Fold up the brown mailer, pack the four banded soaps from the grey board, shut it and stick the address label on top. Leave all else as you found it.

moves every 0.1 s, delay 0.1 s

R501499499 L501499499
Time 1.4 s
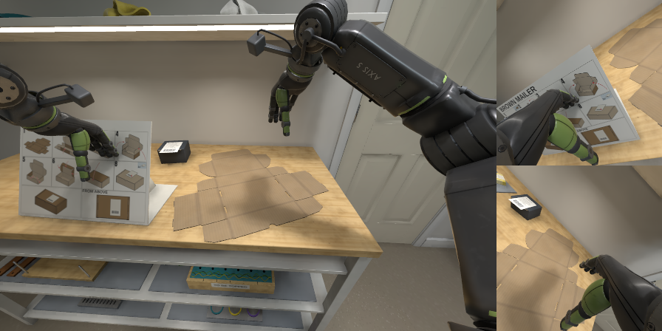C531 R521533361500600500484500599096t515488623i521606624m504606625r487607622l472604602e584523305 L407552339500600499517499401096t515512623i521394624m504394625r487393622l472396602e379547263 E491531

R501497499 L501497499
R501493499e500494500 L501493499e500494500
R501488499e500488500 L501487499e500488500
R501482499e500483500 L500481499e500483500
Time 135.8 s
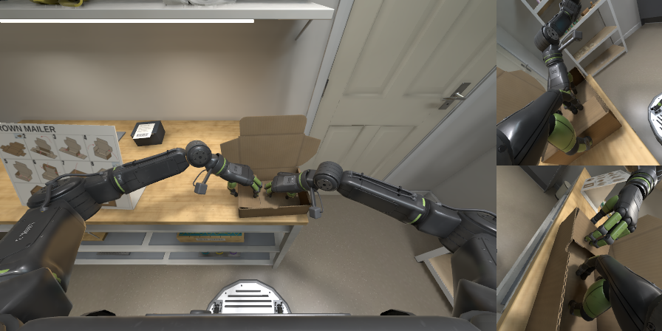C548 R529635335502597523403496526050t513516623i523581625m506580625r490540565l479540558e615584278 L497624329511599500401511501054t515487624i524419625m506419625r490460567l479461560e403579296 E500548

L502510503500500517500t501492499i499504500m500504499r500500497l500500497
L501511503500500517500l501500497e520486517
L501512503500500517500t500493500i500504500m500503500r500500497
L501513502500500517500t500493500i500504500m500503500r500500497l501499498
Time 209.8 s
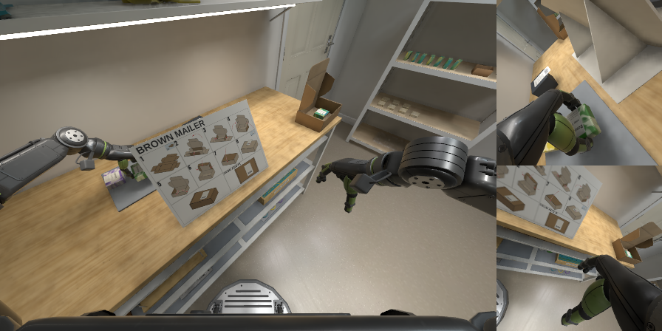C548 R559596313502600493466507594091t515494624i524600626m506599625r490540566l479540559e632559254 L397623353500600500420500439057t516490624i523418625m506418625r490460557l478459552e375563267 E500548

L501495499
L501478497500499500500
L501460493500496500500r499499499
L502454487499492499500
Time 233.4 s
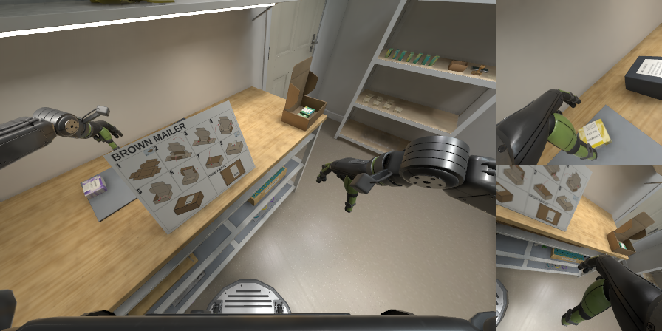C548 R559596313502600493466507594091t515494624i524600626m506599625r490540566l479540559e632559254 L370607376514598515549507413092t515506624i524400625m507400625r490460566l478461559e376548271 E500548

hold
hold
hold
L503515500t500497501i500501500m500501500
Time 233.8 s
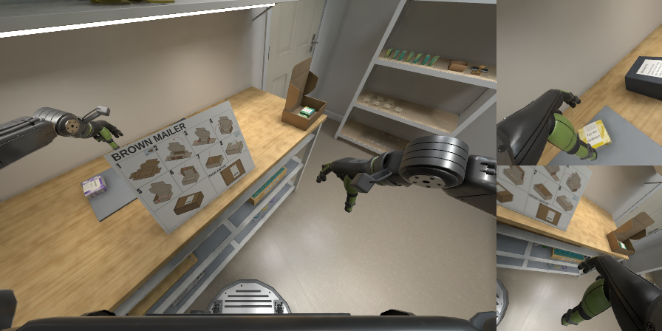C548 R559596313502600493466507594091t515494624i524600626m506599625r490540566l479540559e632559254 L370607376514598516549507413092t515506624i524400625m507400625r490460566l478461559e377548272 E500548

L505531502500502500500t500490502i500505501m500505500r500500498l501500499e506509509
L506537503t500497500i500501500m500502500r500501500l501500500e507511512
L504533503501502500500t500491501i500504501m500504500r500500498l500499499e507510512
L503529501t500503499i500500499m499500500r500500501l500500501e505513508
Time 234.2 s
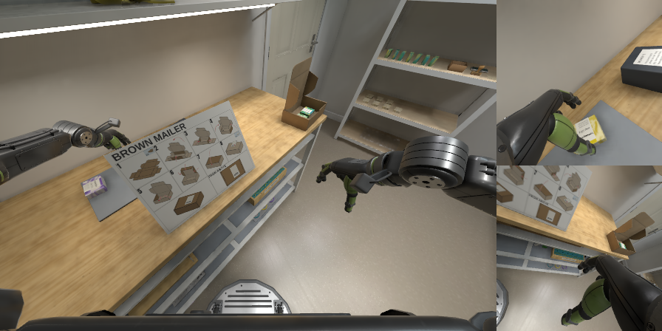C548 R559596313502600493466507594091t515494624i524600626m506599625r490540566l479540559e632559254 L372620377515598515547506412083t515500626i524403626m506403625r490460565l479461559e378552275 E500548

L502524500t500498500i500502500m500503500r500499500l500500501e505511506
L501523498t500506499i500498499m500499500r500500501
L501516499t500503499i500499500
L501512499
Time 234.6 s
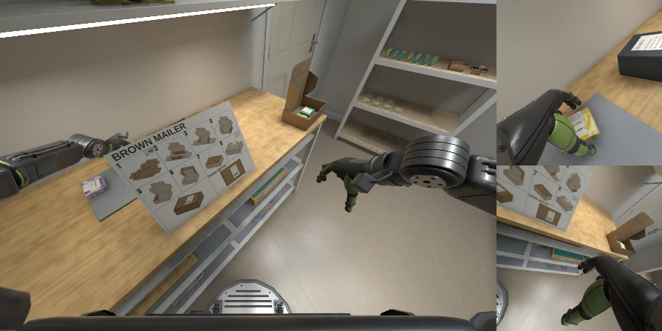C548 R559596313502600493466507594091t515494624i524600626m506599625r490540566l479540559e632559254 L372631378515598516546507411082t515501625i524404625m506405625r490460566l479461560e380556278 E500548

hold
L500499499
hold
hold
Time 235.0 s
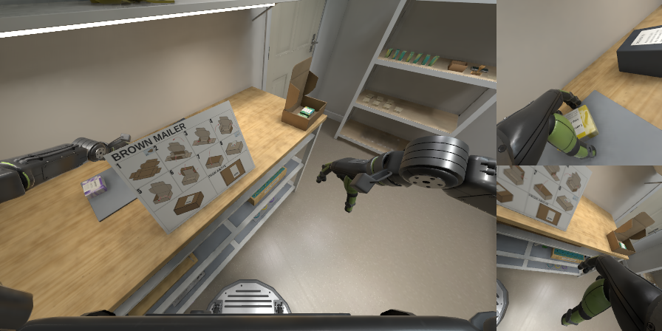C548 R559596313502600493466507594091t515494624i524600626m506599625r490540566l479540559e632559254 L372633378515598516546507411085t515503624i524403626m506404625r490460566l479461560e381558279 E500548

hold
Lt500488500i500511500m500512500
hold
Lt500489500i500510500m500512500
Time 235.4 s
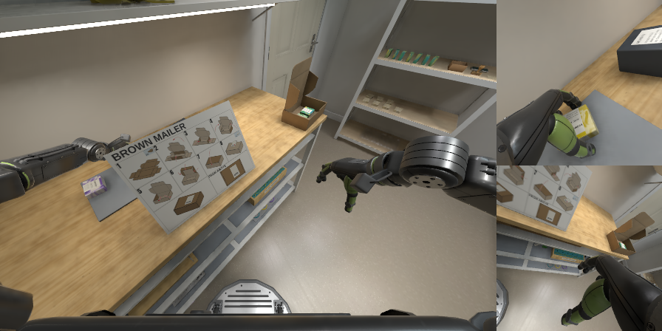C548 R559596313502600493466507594091t515494624i524600626m506599625r490540566l479540559e632559254 L372633378515598516546507412072t515497625i524410626m506410626r490460566l479461560e381558279 E500548

Lt500490500i500511500m500512500
Lt500499500i500503500m500501500
Lt500493500m500502499r500500499l500500499
Lt501484499i499503500m500505499r500500497l501500497
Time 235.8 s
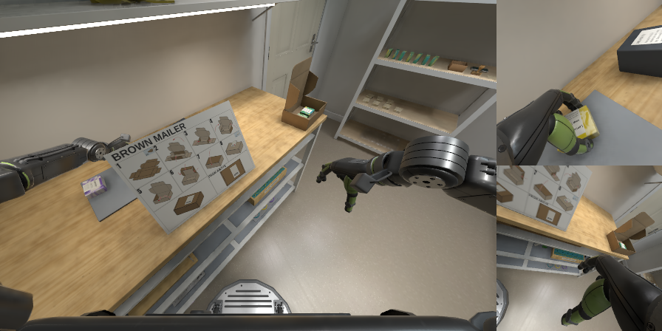C548 R559596313502600493466507594091t515494624i524600626m506599625r490540566l479540559e632559254 L372633378515598516546507412060t515492625i524417626m506417626r490460566l479461560e381558279 E500548

Lt501479498i499507499m500509498
Lt501481498r500500497l501499497
Lt501480497i499511499m500512498r500500497l501500497
L501496499l500500498
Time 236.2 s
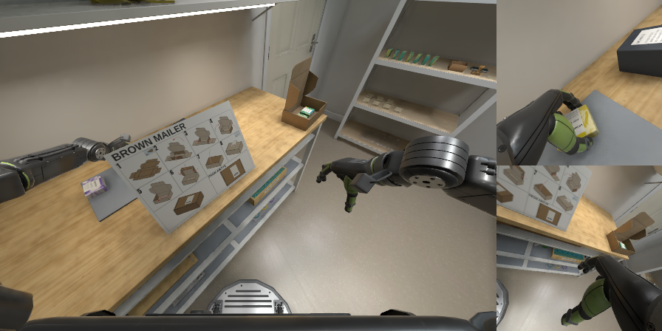C548 R559596313502600493466507594091t515494624i524600626m506599625r490540566l479540559e632559254 L372633378515598516546507412057t515489625i524416625m506417625r490460562l479460556e381558278 E500548

L501492499r500500497l500500498
L500483499l500500498
L500471499r500499497l500499498
L501470499
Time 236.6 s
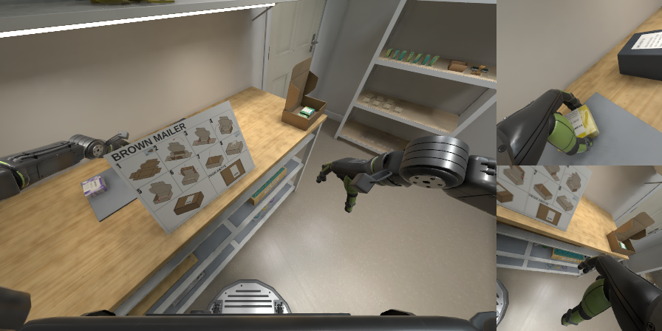C548 R559596313502600493466507594091t515494624i524600626m506599625r490540566l479540559e632559254 L372629377515598516546507412057t515489624i523417625m506417625r490460559l479461553e380557278 E500548

L502482499
Lt500479497r500499498l500499499
hold
hold
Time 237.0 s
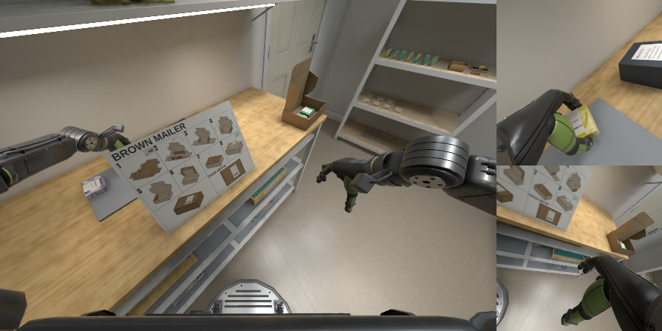C548 R559596313502600493466507594091t515494624i524600626m506599625r490540566l479540559e632559254 L372623378515598516546507412057t515489624i523417625m506417625r490459557l478459552e379554276 E500548

L501479495i500510499r499499499l500499499
L503459488500501500500e491483484
L505452480500502500500
L507457472499502500500
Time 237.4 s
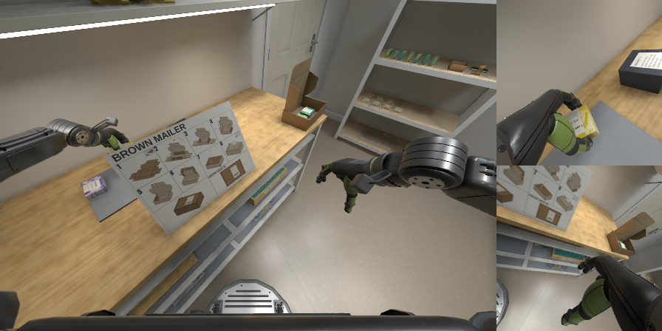C549 R559596313502600493466507594091t515494624i524600626m506599625r490540566l479540559e632559254 L373613374515598516545507411057t515489624i524417625m507417625r490458556l478458551e377552272 E500548

L509464465499502501500
L511467460499503501500
L512469456498503500500
L512469455498504500500
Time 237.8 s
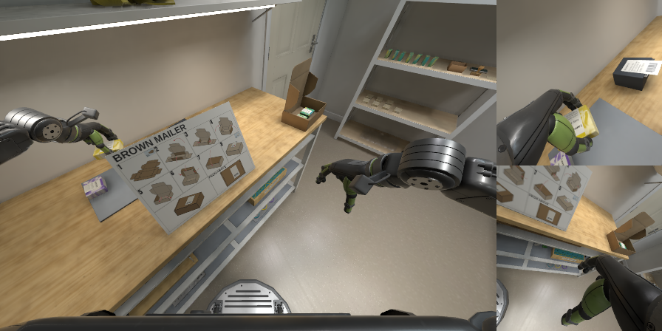C548 R559597313502600493466507594091t515494624i524600626m506599625r490540566l479540559e632559254 L377599360515598514542507410057t515489624i524417625m507417625r490458556l478458551e371548257 E500548

L513470455499504500500
L513471454499504499500
L513472454498504499500t502479497r500499500e497512465
L514472454498504500500e499514469
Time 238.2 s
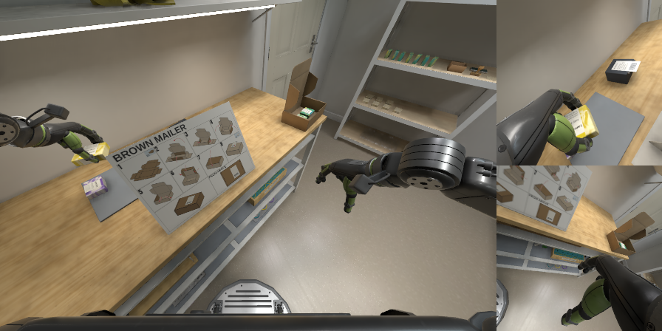C548 R559597313502600493466507594091t515494624i524600626m506599625r490540566l479540559e632559254 L382586340516598512537505407057t515489624i524417625m507417625r490458556l478458551e367550240 E500548

L515472454498503500500e502515471
L515471455498503499500e501513474
L516471457498504499500e502512479
L519473460498505500500e502510486
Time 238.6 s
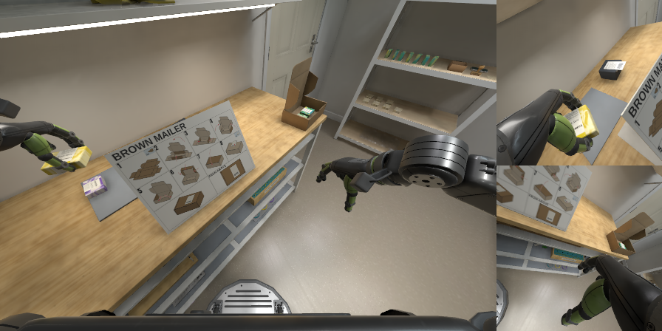C548 R559596313502600493466507594091t515494624i524600626m506599625r490540566l479540559e632559255 L389574322517598510533504406057t515489624i524417625m507417625r490457556l478458551e367555227 E500548

L525472466498506500500
L531473472497507500500
L539473480497509500500
L542476487498509500500
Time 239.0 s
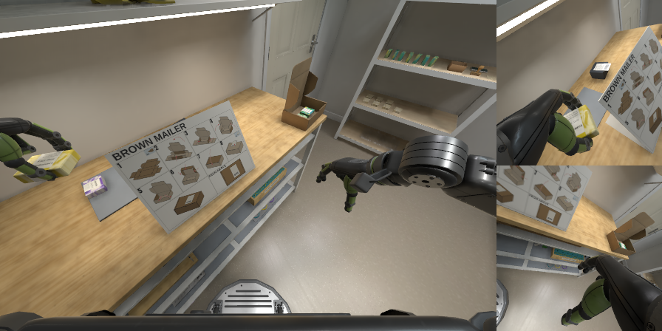C548 R559596313502600493466507594091t515494624i524600626m506599625r490540566l479540559e632559255 L400563308517598506525502403057t515489624i524417625m507417625r490457556l478458551e368558224 E500548

L528485493498506500500
hold
L502498499
hold
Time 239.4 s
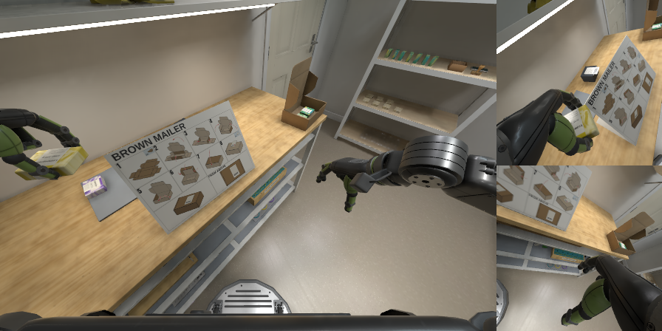C548 R559596313502600493466507594091t515494624i524600626m506599625r490540566l479540559e632559255 L409558305517599503518500402057t515489624i524417625m507417625r490457556l478458551e367553230 E500548

hold
B503497500
B508493500
B513488501
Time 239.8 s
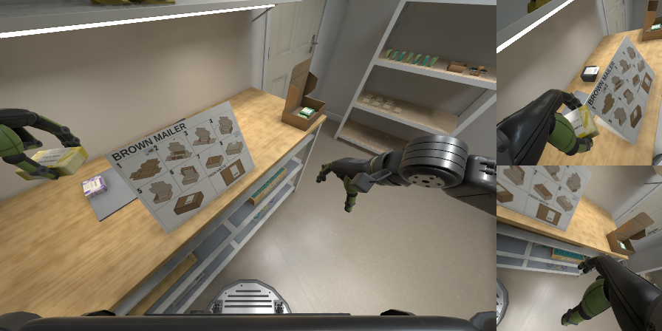C548 R559595313502600493466507594091t515494624i524600626m506599625r490540566l479540559e633559255 L409558305517598503518500402057t515489624i524417625m507417625r490457556l478458551e367553230 E500548

B519483501
B524478501
B529473501
B534469502
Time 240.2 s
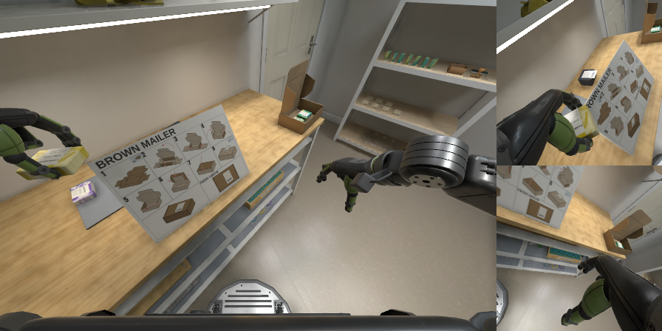C548 R560596313502600493466507594091t515494624i524600626m506599625r490540566l479540559e632559254 L409558305517598503518500402057t515489624i524417625m507417625r490457556l478458551e366553229 E500548

L501499501 B538466502
B541463502
B545459502
B548457502
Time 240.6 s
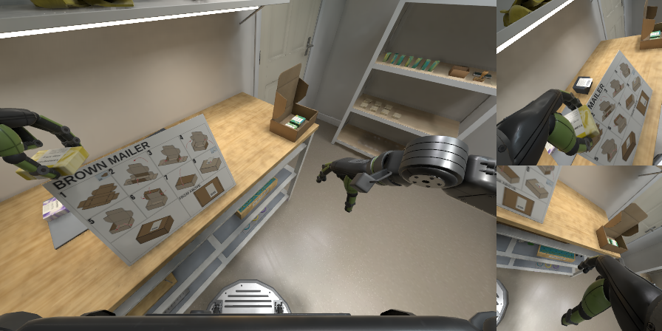C548 R559596313502600493466507594091t515494624i524600626m506599625r490540566l479540559e631559253 L409558305517598503518500402057t515489624i524417625m507417625r490457556l478458551e365553228 E500548

B550455502
B552453503
B553451503
Lt503479497m499512497 B554451503
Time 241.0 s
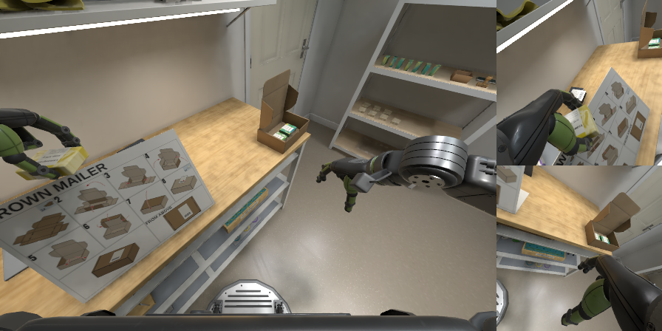C548 R559596313502600493466507594091t515494624i524600626m506599625r490540566l479540559e630559252 L409558305517598503518500402057t515489624i524417625m507417625r490457556l478458551e365553227 E500548

B554451502
B553452502
B552453502
B551454503
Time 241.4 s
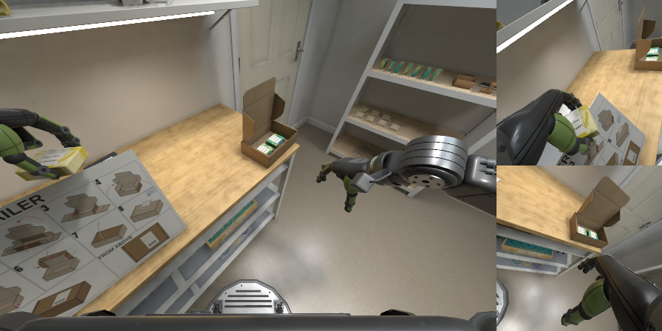C548 R559596313502600493466507594091t515494624i524600626m506599625r490540566l479540559e629559252 L409558305517599503518500402057t517489624i524417625m506418625r490457556l478458551e364553227 E500548

Lt500479497m500511498 B548456503
B545459502
B542462502
B539465502
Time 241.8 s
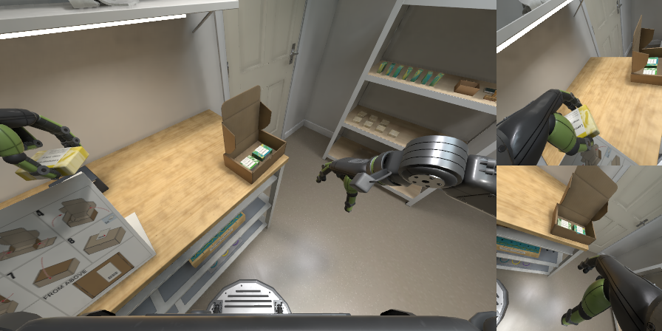C548 R559596313502600493466507594091t515494624i524600626m506599625r490540566l479540559e630559252 L409558305517599503518500402057t517489624i524417625m506418625r490457556l478458551e364553227 E500548

B534469502
B530473501
B525477501
Lt499479497i499509500 B520482501
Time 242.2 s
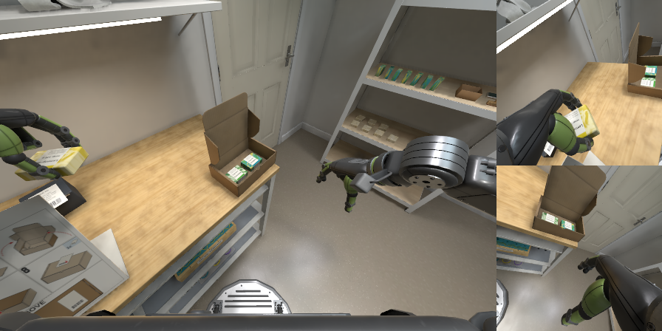C548 R559596313502600493466507594091t515494624i524600626m506599625r490540566l479540559e630559253 L409558305517599503518500402057t517489624i524417625m506418625r490457556l478458551e365553228 E500548

B514487501
B509492500
hold
hold
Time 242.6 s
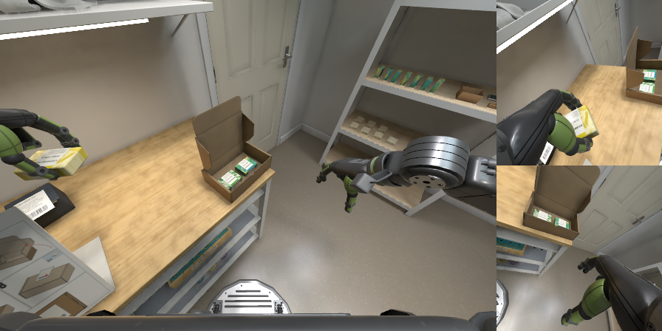C549 R559596313502600493466507594091t515494624i524600626m506599625r490540566l479540559e631559254 L409558305517599503518500402057t515489624i524417626m506417625r490457556l478458551e366553229 E500548

hold
L519500511501496500500 B500500500
L540500524501492499500
L550500529500491499500
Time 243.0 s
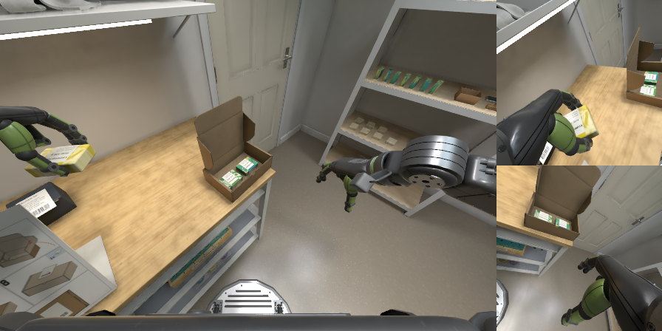C548 R559595313502600493466507594091t515494624i524600626m506599625r490540566l479540559e633559256 L414558309517598505522501402057t515489624i524417626m506417625r490457556l478458551e368552233 E500548

L549501528501491500500
L548502525501491500500
L547502523501491499500e520469553
L546506519501491499500e525472551
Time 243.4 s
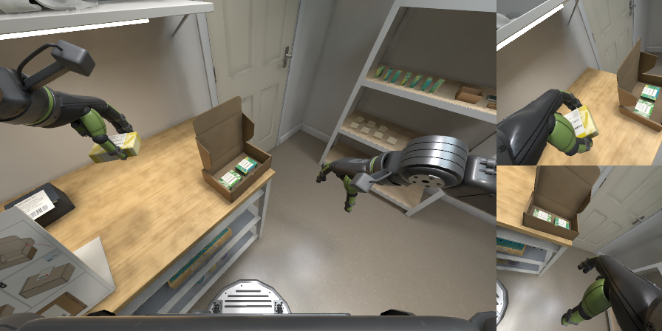C548 R559596313502600493466507594091t515494624i524600626m506599625r490540566l479540559e632559255 L434559320516598507535501406057t515489624i524417626m506417625r490457556l478458551e370538254 E500548

L547511515502492499500e529477548
L548517511501493499500e533483548
L548519508501494500500e538485547
L548521507501494500500e543489546
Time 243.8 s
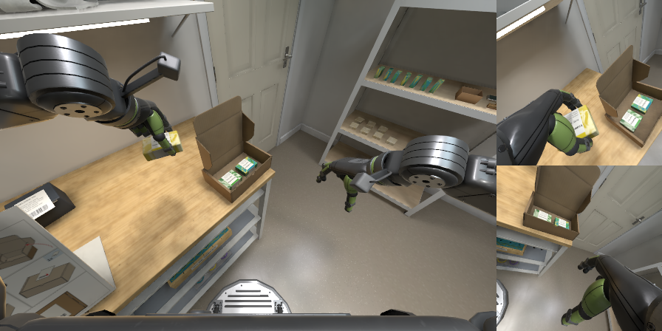C548 R559596313502600493466507594091t515494624i524600626m506599625r490540566l479540559e632559255 L454565327516598511546502411057t515489624i524417626m506417625r490457556l478458551e383528276 E500548

L548522506501494500500e547492543
L548521506501494500500e551495540
L548521506501495500500e553499536
L547521507501495500500e554502531
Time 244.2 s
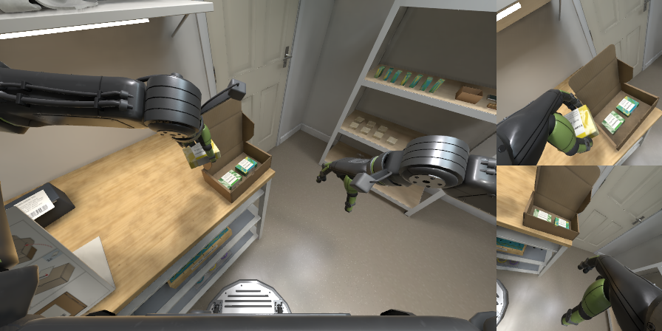C548 R559596313502600493466507594091t515494624i524600626m506599625r490540566l479540559e632559255 L475575331514598513553504415057t515489624i524417626m506417625r490457556l478458551e403524295 E500548

L545522508501494500500
L540523512501493500500t502479497m499511498
L534524518501493500500
L525525528501493499500
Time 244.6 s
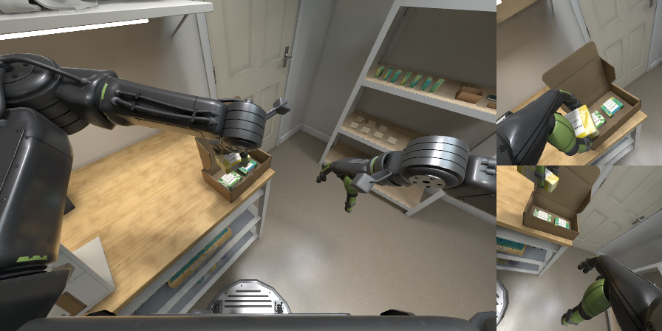C548 R559596313502600493466507594091t515494624i524600626m506599625r490540566l479540559e631559254 L493585336511598516561506421057t515489624i524417626m506417625r490457556l478458551e426527307 E500548

L518526535501492499500
L513527539501492499500e528517507
L511527541501492500500
L508527540501492500500
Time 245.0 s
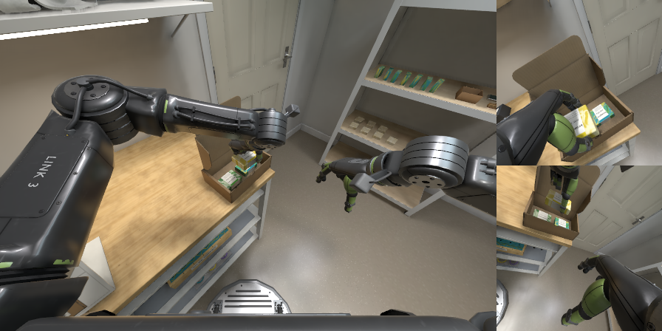C548 R559596313502600493466507594091t515494624i524600626m506599625r490540566l479540559e632559255 L502597352510598518570506429057t516489624i524417626m506417625r490457556l478458551e440535311 E500548

L504529538501493500500
L496531533502495499500
L488533528501497499500
L484533520e501520501
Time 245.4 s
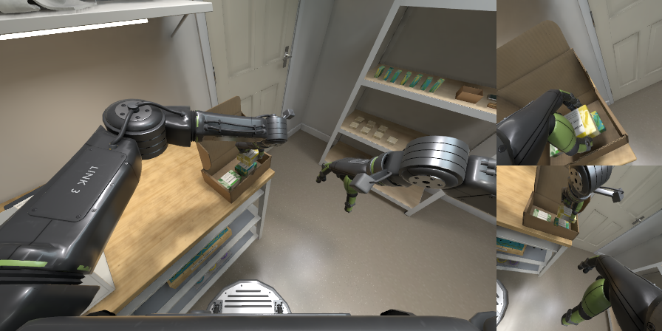C549 R559596313502600493466507594091t515494624i524600626m506599625r490540566l479540559e631559254 L502611368508598520576507436057t516489624i524417626m506417625r490457556l478458551e449545313 E500548

L486532512e500518500
L491529505e502517500
L496524501
L499513499
